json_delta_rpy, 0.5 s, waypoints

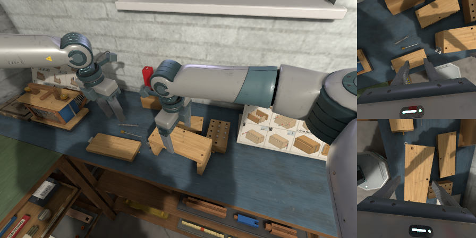R 607 75 151, 15 -3 -99, 96 -24 15, 109. L 603 318 196, 12 -3 -99, -18 -98 0, 50. Base. Camera 226 -60 636, 67 24 -70, 30 -95 -4

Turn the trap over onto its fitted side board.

{"right": {"position": {"x": -42.8, "y": -37.8, "z": 1.4}, "rotation": {"roll": 10.4, "pitch": -12.1, "yaw": -34.9}, "grip": 0.41}, "left": {"position": {"x": 0.2, "y": -0.4, "z": -0.3}}}
